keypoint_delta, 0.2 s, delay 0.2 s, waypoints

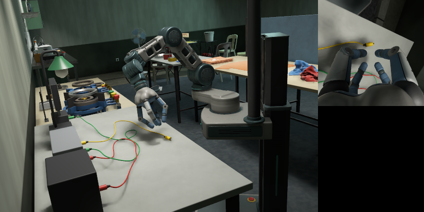R -48 420 1165, 34 85 -40, -15 -37 -91, 38, tips 0 -29 157, 28 0 158, 0 28 157, -28 0 157. Base. Camera 502, -3 29 96, 100 10 0

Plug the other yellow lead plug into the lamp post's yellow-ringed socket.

R503506502503499500501493492t500500500i499500500m500500500r500500500 B500500500
